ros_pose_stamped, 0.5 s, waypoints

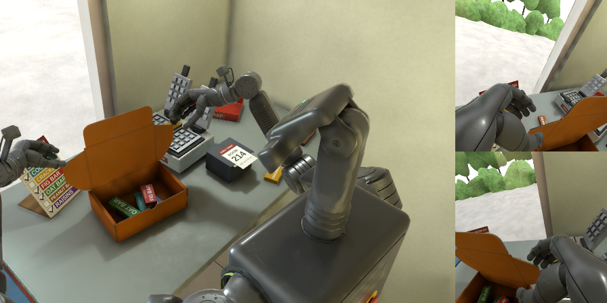R 593 -153 234, 3 76 -65, 100 -3 0, 49, tips 15 14 124, 21 79 126, 4 79 126, -12 79 122, -27 81 109. L 649 189 226, -4 -82 -57, -100 5 0, 36, tips 15 -21 124, 21 -72 125, 4 -72 125, -12 -73 122, -28 -75 109. Base. Camera -142 413 870, 53 -57 -63, -68 -73 8
right_pose: {position: {x: 0.5928, y: -0.1535, z: 0.2341}, orientation: {x: -0.652, y: -0.632, z: -0.302, w: 0.289}}
right_gripper: {position: 0.0491}
right_thumb: {thumb_x: 0.0155, thumb_y: 0.0145, thumb_z: 0.1245}
right_index: {index_x: 0.0214, index_y: 0.0785, index_z: 0.1256}
right_middle: {middle_x: 0.0042, middle_y: 0.0786, middle_z: 0.1257}
right_ring: {ring_x: -0.0121, ring_y: 0.0789, ring_z: 0.1218}
right_little: {little_x: -0.0274, little_y: 0.0810, little_z: 0.1093}
left_pose: {position: {x: 0.6490, y: 0.1890, z: 0.2265}, orientation: {x: 0.610, y: -0.643, z: 0.318, w: 0.335}}
left_gripper: {position: 0.0358}
left_thumb: {thumb_x: 0.0148, thumb_y: -0.0215, thumb_z: 0.1243}
left_index: {index_x: 0.0213, index_y: -0.0723, index_z: 0.1254}
left_middle: {middle_x: 0.0037, middle_y: -0.0722, middle_z: 0.1254}
left_ring: {ring_x: -0.0124, ring_y: -0.0735, ring_z: 0.1221}
left_little: {little_x: -0.0277, little_y: -0.0748, little_z: 0.1095}
base: {forward: 0.0000, left: 0.0000, turn_left: 0.000}

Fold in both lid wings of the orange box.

right_pose: {position: {x: 0.6320, y: -0.1538, z: 0.2317}, orientation: {x: -0.658, y: -0.625, z: -0.303, w: 0.292}}
right_gripper: {position: 0.0492}
right_thumb: {thumb_x: 0.0156, thumb_y: 0.0146, thumb_z: 0.1245}
right_index: {index_x: 0.0214, index_y: 0.0791, index_z: 0.1256}
right_middle: {middle_x: 0.0042, middle_y: 0.0788, middle_z: 0.1258}
right_ring: {ring_x: -0.0121, ring_y: 0.0797, ring_z: 0.1216}
right_little: {little_x: -0.0270, little_y: 0.0807, little_z: 0.1092}
left_pose: {position: {x: 0.6492, y: 0.1892, z: 0.2263}, orientation: {x: 0.610, y: -0.643, z: 0.318, w: 0.335}}
left_gripper: {position: 0.0359}
left_thumb: {thumb_x: 0.0150, thumb_y: -0.0211, thumb_z: 0.1244}
left_index: {index_x: 0.0214, index_y: -0.0722, index_z: 0.1254}
left_middle: {middle_x: 0.0037, middle_y: -0.0722, middle_z: 0.1255}
left_ring: {ring_x: -0.0124, ring_y: -0.0731, ring_z: 0.1220}
left_little: {little_x: -0.0277, little_y: -0.0750, little_z: 0.1096}
